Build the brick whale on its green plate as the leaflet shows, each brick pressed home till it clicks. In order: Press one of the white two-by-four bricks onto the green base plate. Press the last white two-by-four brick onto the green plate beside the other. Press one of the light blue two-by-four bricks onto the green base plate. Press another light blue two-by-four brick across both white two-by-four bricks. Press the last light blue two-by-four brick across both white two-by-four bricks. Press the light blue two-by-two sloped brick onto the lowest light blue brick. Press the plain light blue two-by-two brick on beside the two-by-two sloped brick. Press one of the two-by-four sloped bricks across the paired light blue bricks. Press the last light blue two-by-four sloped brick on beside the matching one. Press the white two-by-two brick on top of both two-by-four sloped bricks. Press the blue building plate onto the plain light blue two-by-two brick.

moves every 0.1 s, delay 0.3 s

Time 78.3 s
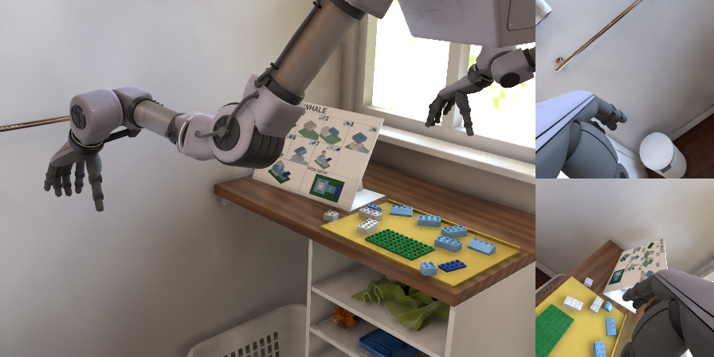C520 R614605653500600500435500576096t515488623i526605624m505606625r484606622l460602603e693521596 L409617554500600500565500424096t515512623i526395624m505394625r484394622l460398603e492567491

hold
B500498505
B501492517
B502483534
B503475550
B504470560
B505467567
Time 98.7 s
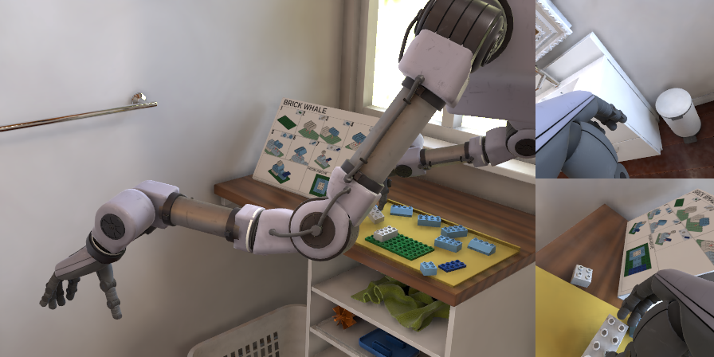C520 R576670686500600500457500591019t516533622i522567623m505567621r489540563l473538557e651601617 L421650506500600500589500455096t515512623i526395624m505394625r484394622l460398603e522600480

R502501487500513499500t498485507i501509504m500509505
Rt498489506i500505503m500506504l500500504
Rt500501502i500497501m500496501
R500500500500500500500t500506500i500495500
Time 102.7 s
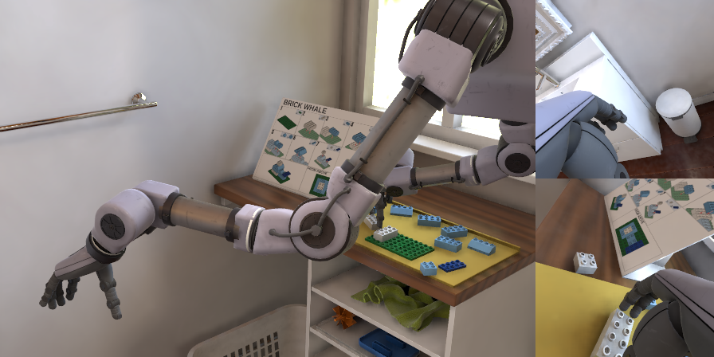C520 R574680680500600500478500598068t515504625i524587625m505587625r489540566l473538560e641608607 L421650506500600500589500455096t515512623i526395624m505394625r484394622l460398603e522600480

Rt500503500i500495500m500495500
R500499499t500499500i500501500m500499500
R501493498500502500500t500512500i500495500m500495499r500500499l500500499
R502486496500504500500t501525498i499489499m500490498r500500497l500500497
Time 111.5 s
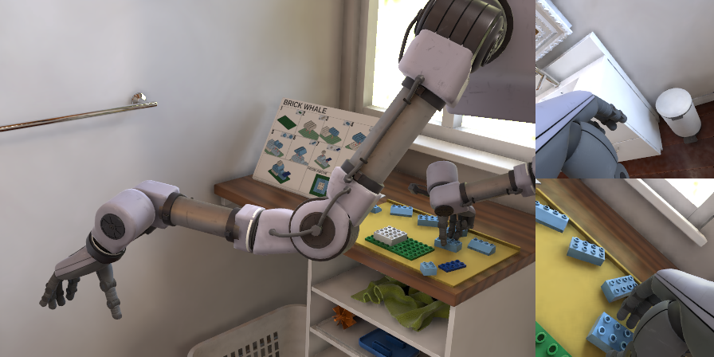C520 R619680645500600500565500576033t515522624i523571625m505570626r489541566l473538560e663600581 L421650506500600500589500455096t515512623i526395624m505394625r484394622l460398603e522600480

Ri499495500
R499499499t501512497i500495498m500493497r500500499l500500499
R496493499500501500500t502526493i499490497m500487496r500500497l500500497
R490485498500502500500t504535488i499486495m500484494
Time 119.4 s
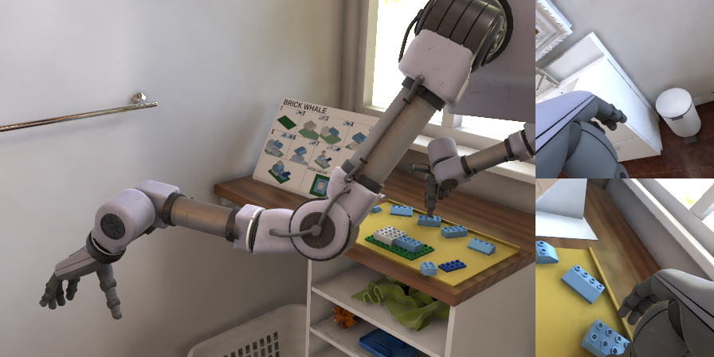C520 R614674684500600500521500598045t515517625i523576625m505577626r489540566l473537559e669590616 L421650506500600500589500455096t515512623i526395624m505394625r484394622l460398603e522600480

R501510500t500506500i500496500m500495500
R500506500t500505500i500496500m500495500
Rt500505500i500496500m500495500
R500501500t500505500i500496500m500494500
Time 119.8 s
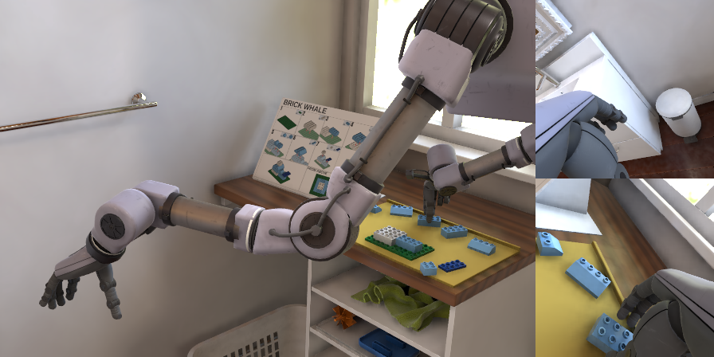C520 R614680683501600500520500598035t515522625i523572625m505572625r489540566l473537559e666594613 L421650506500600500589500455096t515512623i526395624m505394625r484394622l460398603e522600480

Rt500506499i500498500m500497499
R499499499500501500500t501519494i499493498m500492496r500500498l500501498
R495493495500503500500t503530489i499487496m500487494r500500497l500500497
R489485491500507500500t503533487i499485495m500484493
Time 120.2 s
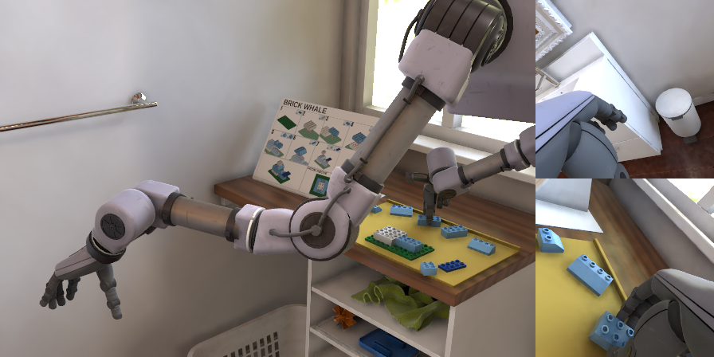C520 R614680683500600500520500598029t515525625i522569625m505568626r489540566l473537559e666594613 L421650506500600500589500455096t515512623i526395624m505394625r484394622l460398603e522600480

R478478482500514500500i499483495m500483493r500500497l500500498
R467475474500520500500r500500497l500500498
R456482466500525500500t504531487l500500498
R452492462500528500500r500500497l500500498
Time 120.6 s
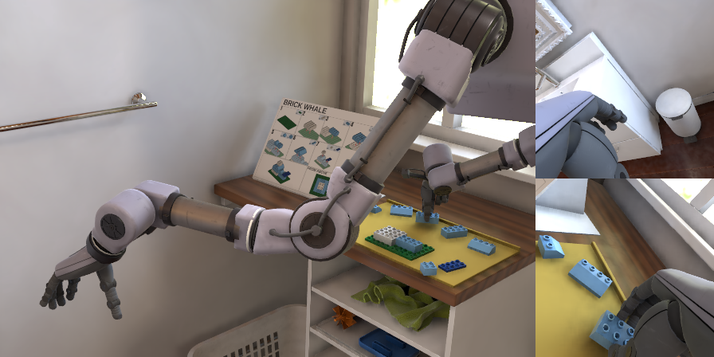C520 R610675679500600500531500595026t514528624i522568625m505569625r489540563l473538556e664596611 L421650506500600500589500455096t515512623i526395624m505394625r484394622l460398603e522600480

R454499464500526500500
R460500469500523500500t505531488r500501497l500501498
R472502478499517500500
R483503487499510500500
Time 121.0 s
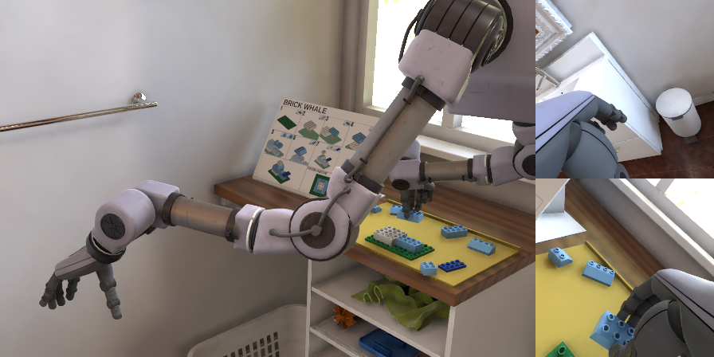C520 R592670663500600500564500577026t514528624i522568625m505569625r489540559l473538554e641609596 L421650506500600500589500455096t515512623i526395624m505394625r484394622l460398603e522600480

R493502495500504499500r500501499l500501499
hold
R500500500500500500500
Rr500501499l500501499
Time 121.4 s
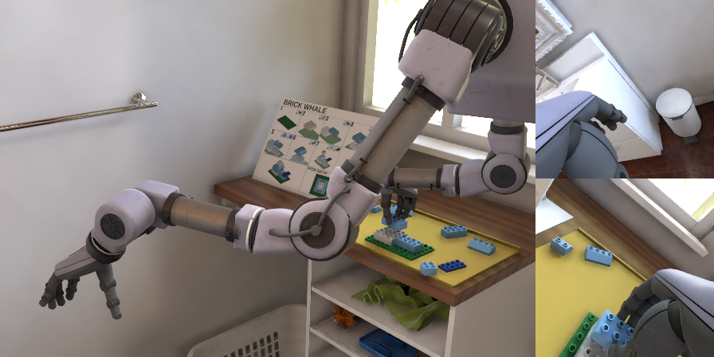C520 R584671656500600500576500565026t515528624i522568625m505568625r488541557l473539552e629612591 L421650506500600500589500455096t515512623i526395624m505394625r484394622l460398603e522600480

hold
R500503500501499500500
R499505499
R501506499501499499500
R502505500
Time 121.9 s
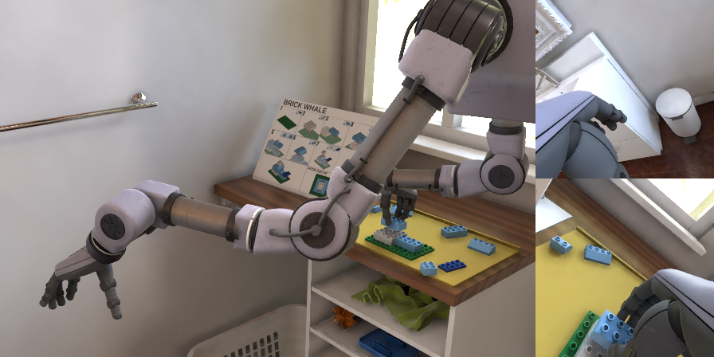C520 R583671656500600501576499565026t515528624i522568625m505568625r488543556l472540551e629612590 L421650506500600500589500455096t515512623i526395624m505394625r484394622l460398603e522600480

R503504500
R503503500
R502502500
R501502500
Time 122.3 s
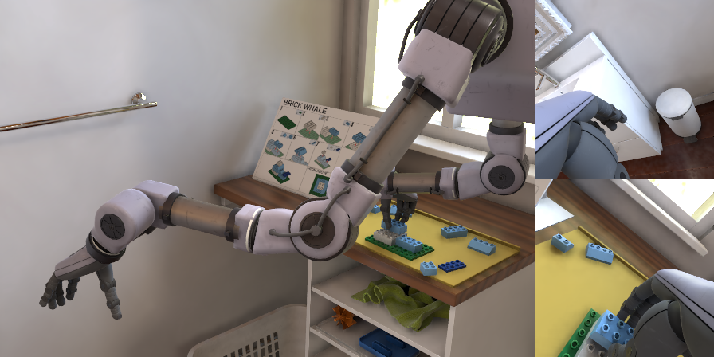C520 R584673656501600502575498566026t515528624i522568625m505568625r488543556l472540551e629612590 L421650506500600500589500455096t515512623i526395624m505394625r484394622l460398603e522600480

R501504499
R501505499
R501505499
hold
hold
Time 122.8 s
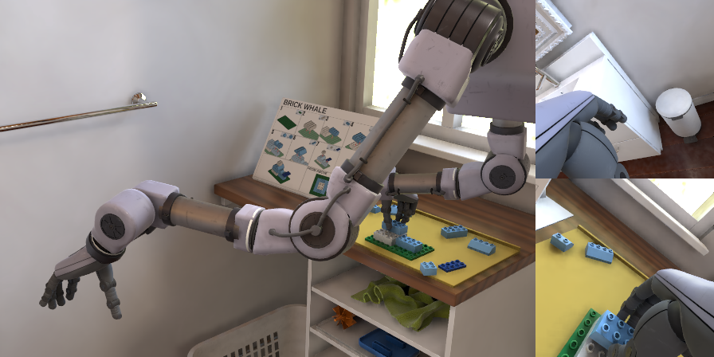C520 R584674656501600502575498566025t515528624i522568625m505568625r488543556l472540551e629612590 L421650506500600500589500455096t515512623i526395624m505394625r484394622l460398603e522600480

R500503499t502517495i499492498m500492497
R500501500t500501500i500499500m500499500
R500501500t500499500i500501500m500501500
R500501500
Rt500500499i500501500m500501500
R500500500i500501500m500501500
Rt500496500i500505500m500505500
R500498500t500491500i501507500m500507500r500498505l500499504
R500493500t500493500i500505500m500505500r500499505
R500487500t500497500m500501500r500500506l500499504
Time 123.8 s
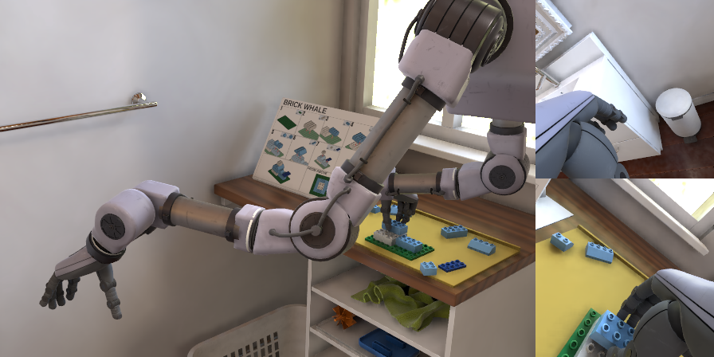C520 R584674656501600502575498566032t515524624i523571625m505571625r488543556l472540551e629612590 L421650506500600500589500455096t515512623i526395624m505394625r484394622l460398603e522600480

R501487501i500499500r500499505l500499504
R504491502i500498500r500499504l500499504
R509495506499501500500r500499503
R513498509499501501500l500499502
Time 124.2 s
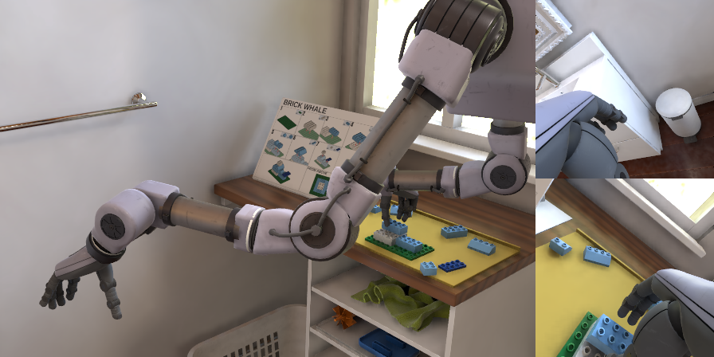C520 R584669656501600502575498566043t515518624i523576625m505576625r488541563l473539556e630612590 L421650506500600500589500455096t515512623i526395624m505394625r484394622l460398603e522600480

R514499510499501501500
R512502508
R507506505
R502510501
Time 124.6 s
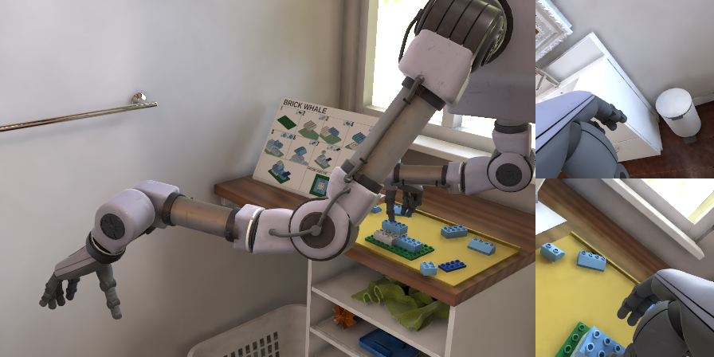C520 R589668660500600500576500565041t515518624i523575625m505575625r489540565l473537559e635611594 L421650506500600500589500455096t515512623i526395624m505394625r484394622l460398603e522600480

R501512498
R501512496
R503516493t501500501
R504520492
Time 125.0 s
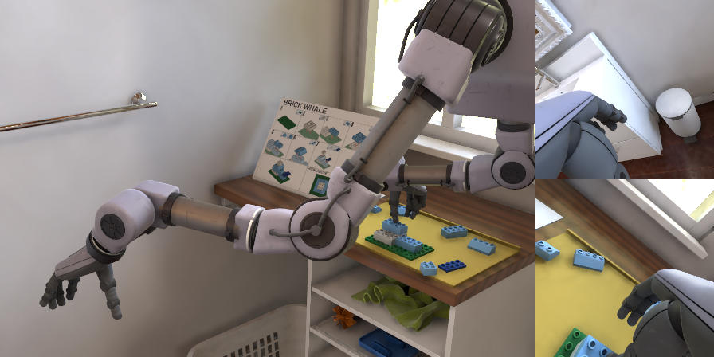C520 R591671661500600500576500565041t514519624i523575625m505575625r489540565l473537559e636611595 L421650506500600500589500455096t515512623i526395624m505394625r484394622l460398603e522600480

R504519492
hold
Rt502498502
hold
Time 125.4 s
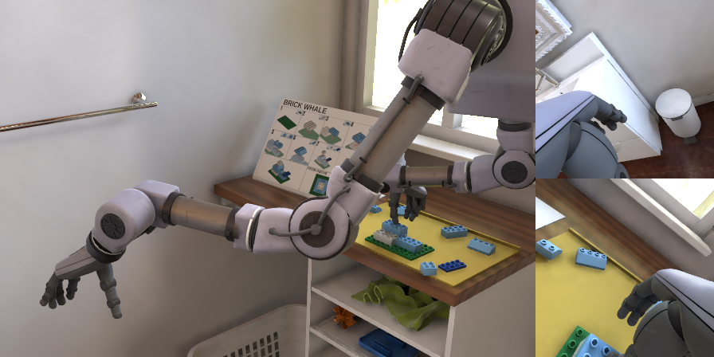C520 R590672661497600500576502565040t514520623i523575625m505575625r489540565l473537559e637611594 L421650507500600500589500455096t515512623i526395624m505394625r484394622l460398603e522600480

R504516494
R503507497
R501497501t501494502i500503500m500502500
R500491502t500489502i501506500m500506500
R502486502501501498500t499485500i501509500m500509500
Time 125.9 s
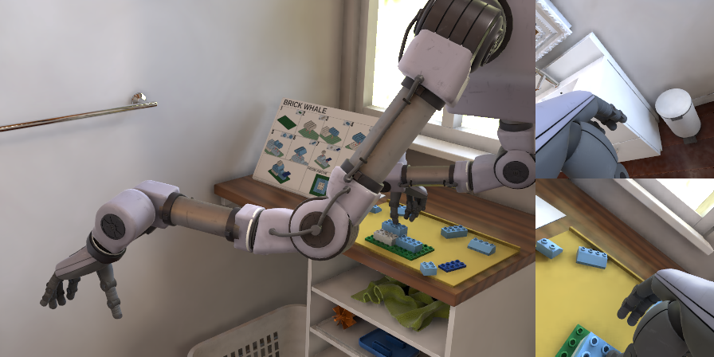C520 R591672661497600499576503565039t516520624i523575625m505575625r489540565l473537559e637611595 L421650507500600500589500455096t515512623i526395624m505394625r484394622l460398603e522600480

R510484502501504499500t499489499i501511500m500511500
R521485502500506499500t499491499i501511500m500511500
R533491502500510499500i501509500m500508500
R542498502500513499500m500505500
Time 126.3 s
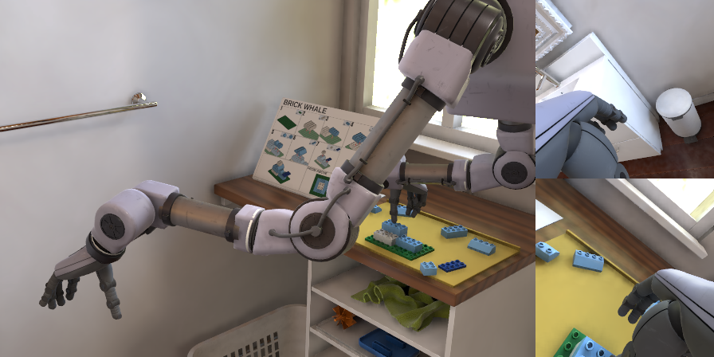C520 R591668661499600500577501564059t516508625i524582625m505582625r489540565l473537559e639610597 L421650506500600500589500455096t515512623i526395624m505394625r484394622l460398603e522600480

R549503503500515500500i500502500
R552507503500516500500
R548514503500515500500
R539521502499513500500
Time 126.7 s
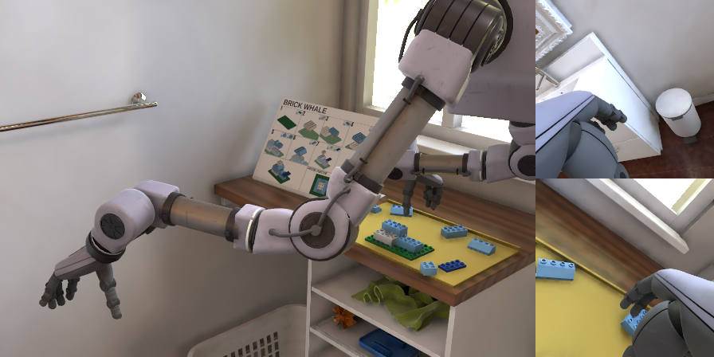C520 R606665663500600500586500551076t515501625i525592625m505592625r489540565l473537559e653604604 L421650506500600500589500455096t515512623i526395624m505394625r484394622l460398603e522600480

R526519501499509500500
R516513501500505500500
R507507500
R502502500
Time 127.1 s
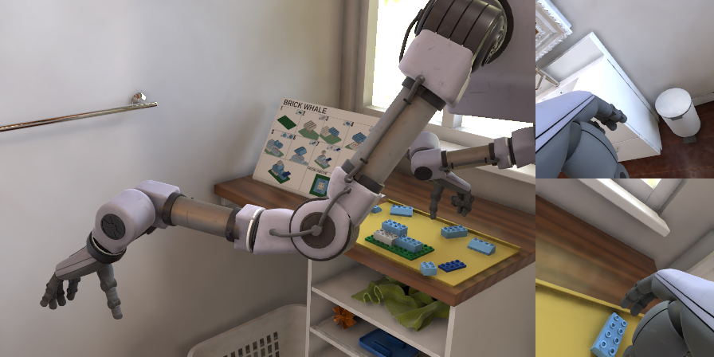C520 R625671664500600500595500532076t515501625i525592625m505592625r489540565l473537559e664596611 L421650506500600500589500455096t515512623i526395624m505394625r484394622l460398603e522600480

R500500500500500499500
hold
hold
R498506499
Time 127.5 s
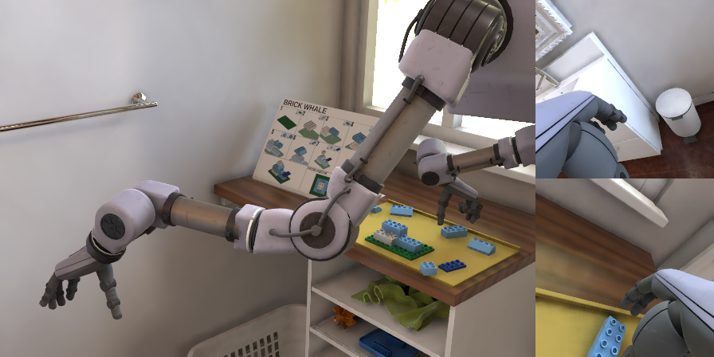C520 R628674665500600500596500529076t515501625i525592625m505592625r489540565l473537559e664596611 L421650506500600500589500455096t515512623i526395624m505394625r484394622l460398603e522600480

R497512499i500498500m500498500
R497514499t500503500i500495500m500495500
R498513499
R500510500t500503500i500495500m500495500
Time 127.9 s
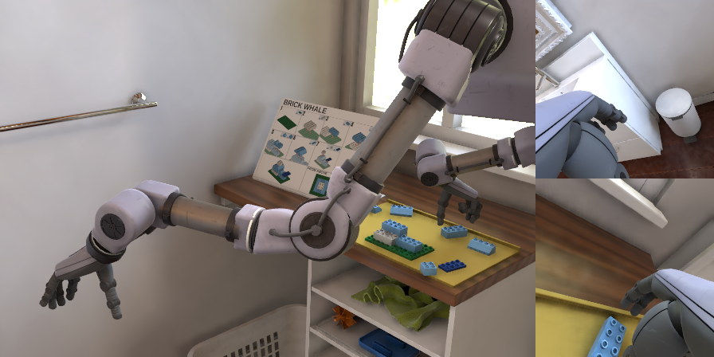C520 R628675665501600500596499529076t515501625i525592625m505592625r489540565l473537559e662598610 L421650506500600500589500455096t515512623i526395624m505394625r484394622l460398603e522600480

R500506500t500503500i500495500m500495500
R501503501t500503500i500501500m500501500
R503501501t500503500i500502500m500502500
Rt500503500
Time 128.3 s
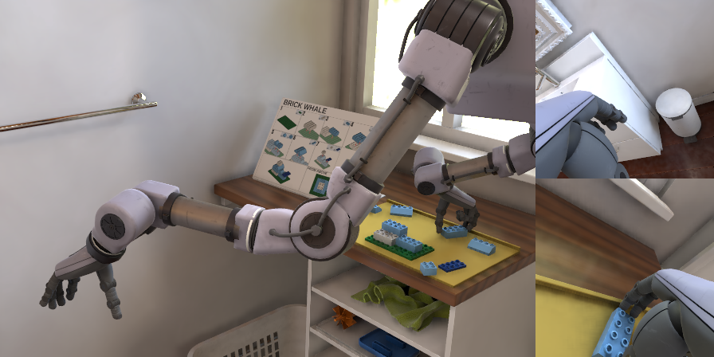C520 R627680664501600500596499529068t515504625i524587625m505587625r489540565l473537559e659600608 L421650506500600500589500455096t515512623i526395624m505394625r484394622l460398603e522600480

Rt500503500
Rt500504500
hold
Rt500504500
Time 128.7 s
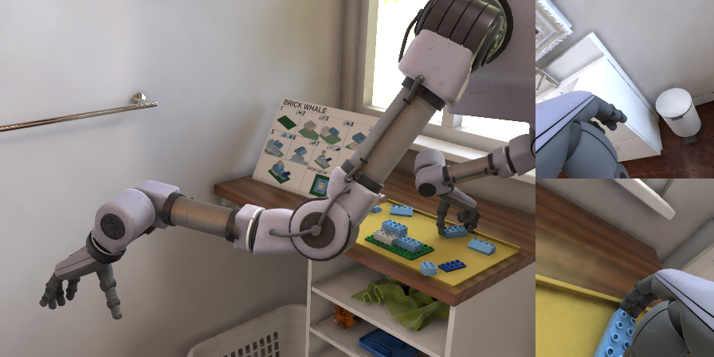C520 R628681665501600500596499529065t515507625i524588625m505588625r489540565l473537559e660599608 L421650506500600500589500455096t515512623i526395624m505394625r484394622l460398603e522600480

R500498500
R497492499500497500500t500499500
R493484498500492500500t500510499i499493500m500493499r500500499l500500499
R487473497500485500500t501523496i499487499m500487498r500500497l500500497
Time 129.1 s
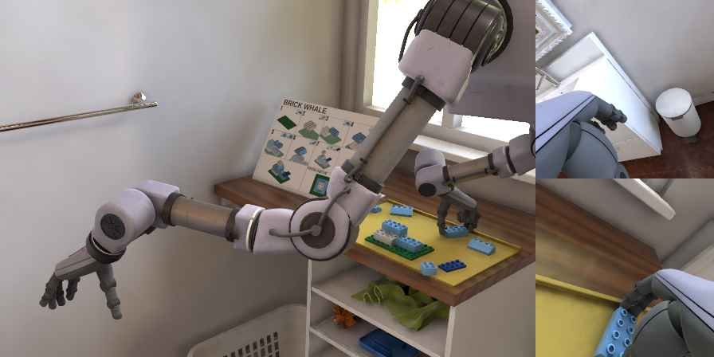C520 R628681665500600500596500529062t515511625i524588625m505588625r489540565l473537559e660599608 L421650506500600500589500455096t515512623i526395624m505394625r484394622l460398603e522600480

R481465495500478500500t502533493i499483499m500484497
R476471494500472500500r500500497
R473483493500469500500t503534492i499481498m500482497r500500497l500500498
R471492492500467500500t504533492l500500498
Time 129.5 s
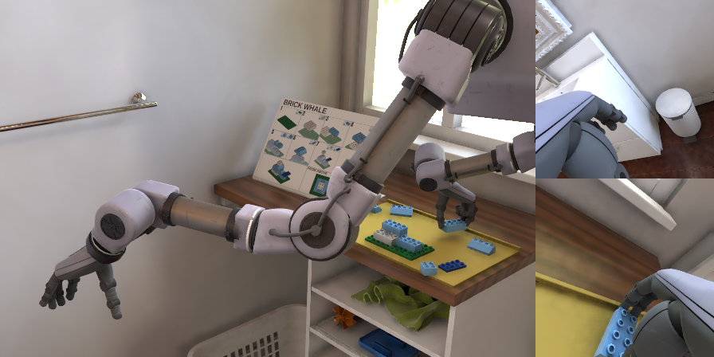C520 R624672664500600500590499544058t515513624i524586625m505586625r489541564l473537558e664597606 L421650506500600500589500455096t515512623i526395624m505394625r484394622l460398603e522600480

R471498492500467501500r500500497l500500498
R471501492500467501500r500501497l500500498
R471501492500467500500
R470501493500466500500r500501498l500501498
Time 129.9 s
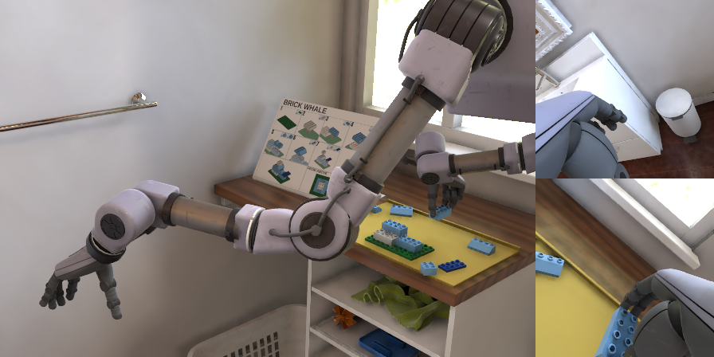C520 R612665660501600500561499580058t514513624i524585625m505586625r489541560l473537555e665598596 L421650506500600500589500455096t515512623i526395624m505394625r484394622l460398603e522600480

R471500493500467501500
R472500493500467501500
R471501492500466501500r500501499l500501499
R470501492499466501500
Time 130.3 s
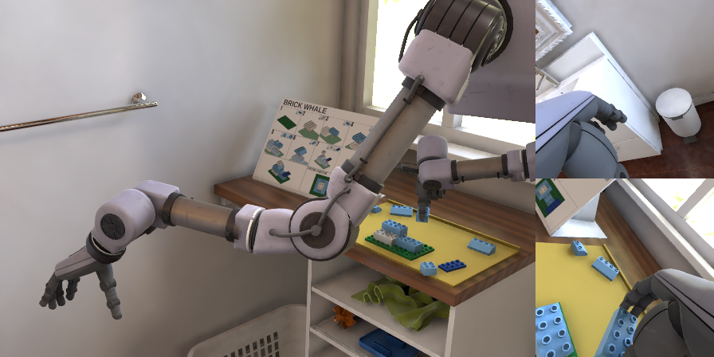C520 R600665656501600500516500599058t515513624i524585625m505586625r488542557l473538553e664599590 L421650506500600500589500455096t515512623i526395624m505394625r484394622l460398603e522600480

R471500493499467501500
R473500494500470501500
R478501494500475501500l500501499
R484503495499481501500
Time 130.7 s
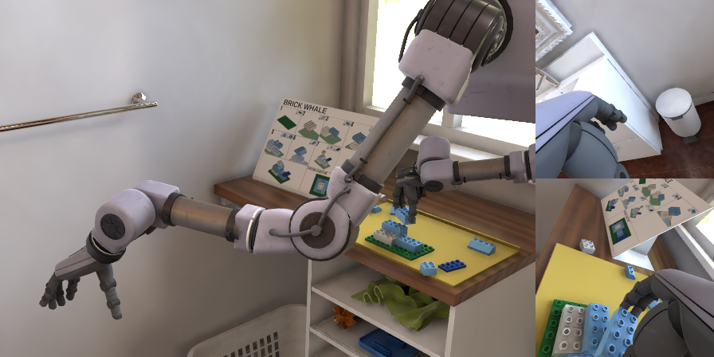C520 R587665653501600500466500594058t515513624i524585625m505586625r488543556l473539552e664599589 L421650506500600500589500455096t515512623i526395624m505394625r484394622l460398603e522600480

R490505498499488501500
R496504500
hold
hold
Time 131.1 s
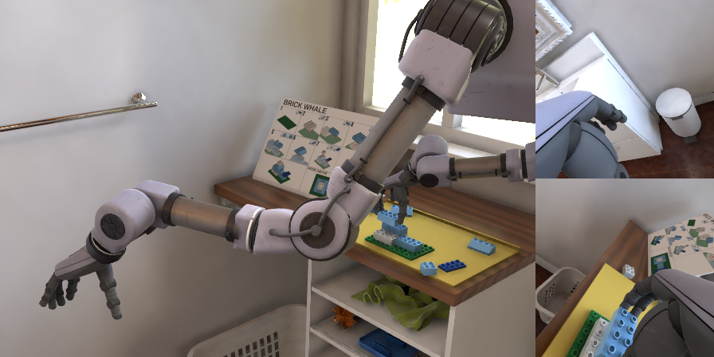C520 R579666650500600500437500578058t515513624i524585625m505586625r488543556l472540551e663600591 L421650506500600500589500455096t515512623i526395624m505394625r484394622l460398603e522600480

R500500500500500500500
hold
R500501499
R501504499
R502509498500501501500
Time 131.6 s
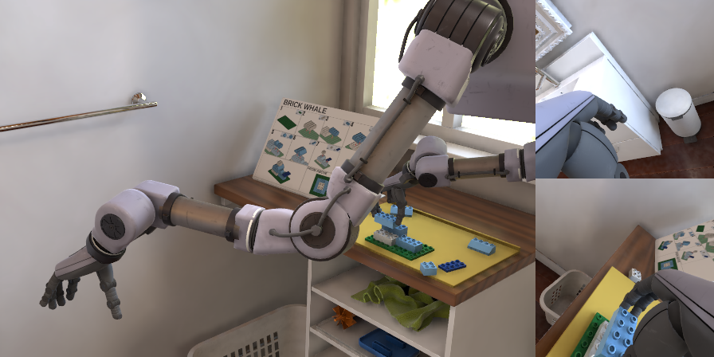C520 R579666650500600500435500576058t515513624i524585625m505586625r488543556l472540551e663600591 L421650506500600500589500455096t515512623i526395624m505394625r484394622l460398603e522600480

R502512499
R501514500
R500511502
R500507503
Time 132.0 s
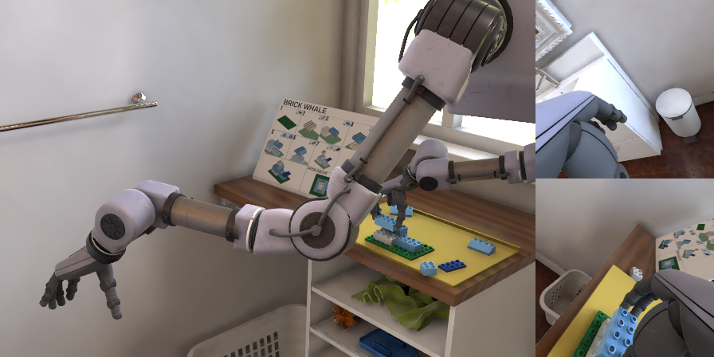C520 R579670650499600500436499577058t515513624i524585625m505586625r488543556l472540551e662600590 L421650506500600500589500455096t515512623i526395624m505394625r484394622l460398603e522600480

R500504503
R499503502
R499503501
R500503500
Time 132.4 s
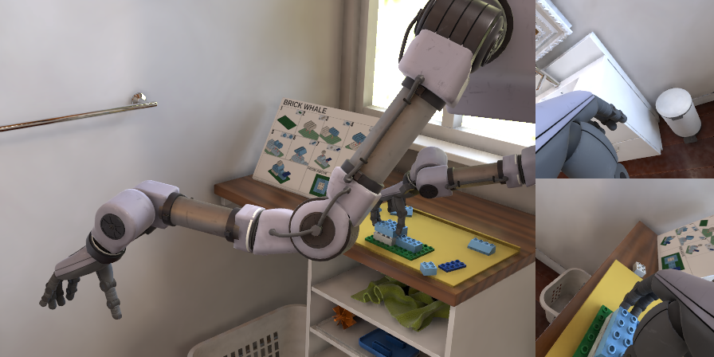C520 R579673651499600500436499577058t515513624i524585625m505586625r488543556l472540551e661601590 L421650506500600500589500455096t515512623i526395624m505394625r484394622l460398603e522600480

R500504499
R501505498
hold
R501505499
hold
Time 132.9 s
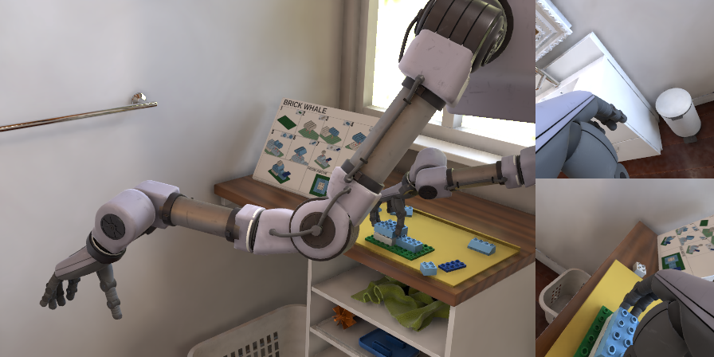C520 R579674651499600500436499577058t515512624i524585625m505585625r488543556l472540551e660601590 L421650506500600500589500455096t515512623i526395624m505394625r484394622l460398603e522600480

hold
R500503499t502518498i499491500m500492499
R500501500t500501500i500500501m500500501
R500501500t500499500i500501500m500501500
hold
Rt501500500i500501500m500501500
R500500500t501500500i500501500m500501500
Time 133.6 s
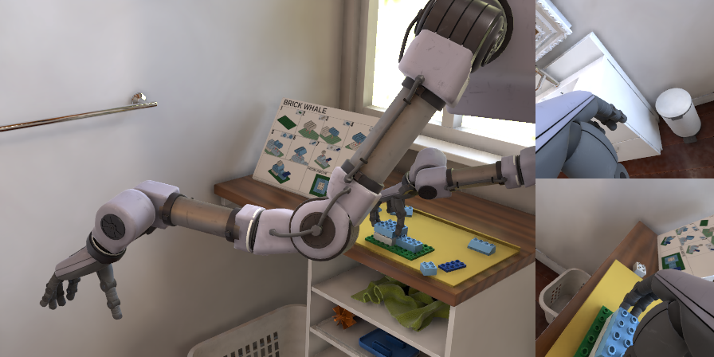C520 R579674651499600500436499577060t515510624i524586626m505586625r488543556l472540551e660602590 L421650506500600500589500455096t515512623i526395624m505394625r484394622l460398603e522600480

Rt500496500i500505500m500505500
R500498500t500490500i501507500m500508500r500498505l500499504
R500492500t500492500i501505500m500506500r500499505
R500487500t500496500i500501500m500502500r500499505l500499505
R498487502m500499500r500499505l500499504
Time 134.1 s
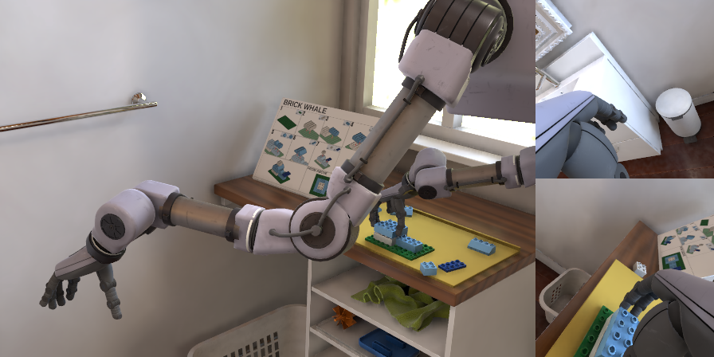C520 R579674651499600500436499577067t515508624i524589625m505589625r488543556l472540551e660602590 L421650506500600500589500455096t515512623i526395624m505394625r484394622l460398603e522600480

R496490505t500501500i500498500m500498500r500499505l500499504
R491494512m500497500l500499503
R486497519t500501500m500498500
R484500520500499499500
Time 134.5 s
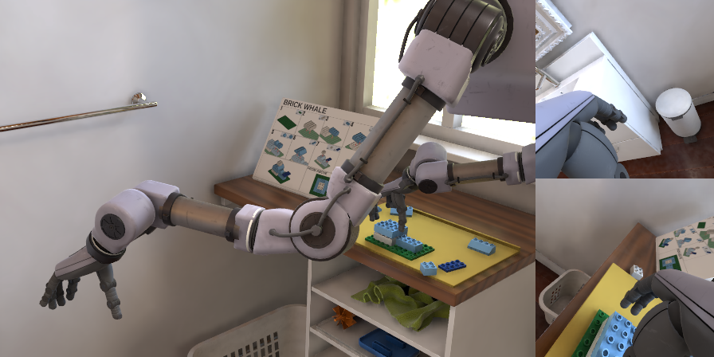C520 R578669651499600500436499577076t515502624i525592625m505593625r489541563l473538557e662601592 L421650506500600500589500455096t515512623i526395624m505394625r484394622l460398603e522600480

R485502518
R492506511
R498509503
R503512498
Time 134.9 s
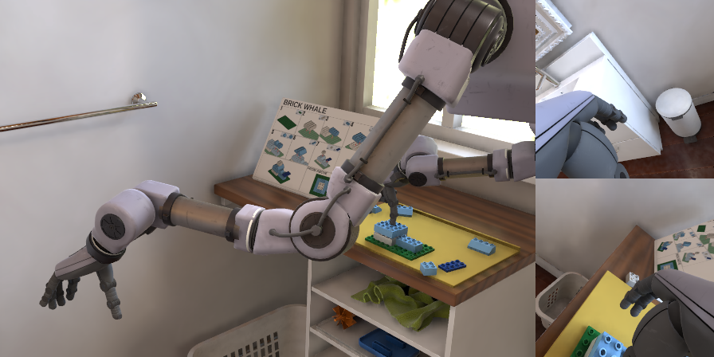C520 R572668658500600500435500576074t515502624i525591625m505591625r489540566l473538559e655604598 L421650506500600500589500455096t515512623i526395624m505394625r484394622l460398603e522600480

R504513497
R506517496
R507519494
R508519493t500503501
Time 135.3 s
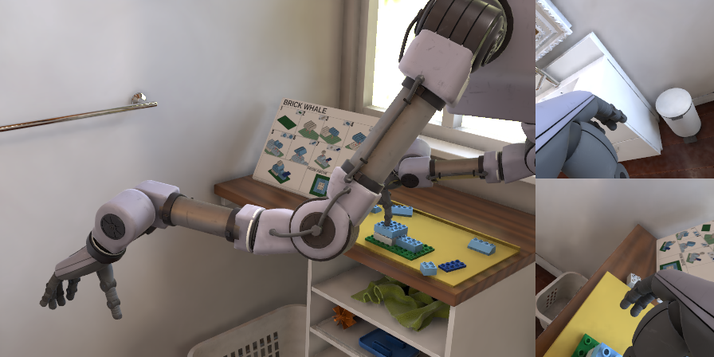C520 R571671660500600500435500576075t515501624i525591625m505591625r489540566l473538559e654604598 L421650506500600500589500455096t515512623i526395624m505394625r484394622l460398603e522600480

Rt500504501
hold
hold
R505507497t501504501
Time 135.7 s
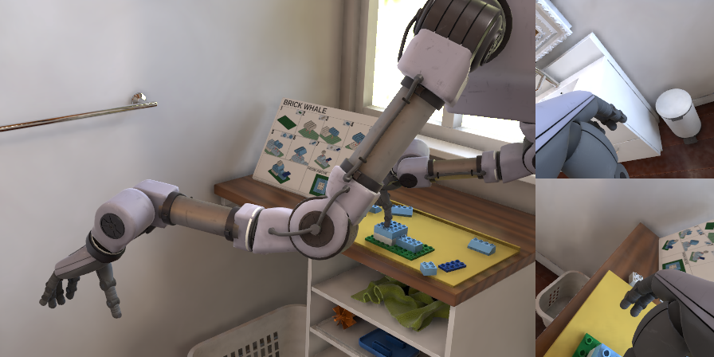C520 R571672660501600498435502576075t515501624i525591625m505591625r489540566l473538559e653604599 L421650507500600500589500455096t515512623i526395624m505394625r484394622l460398603e522600480

R502496499i500498500m500498500
R500488502t500501500i499494500m500495500
R499481507t500499500i499491500m500492500
R502479517i499490500m500490500
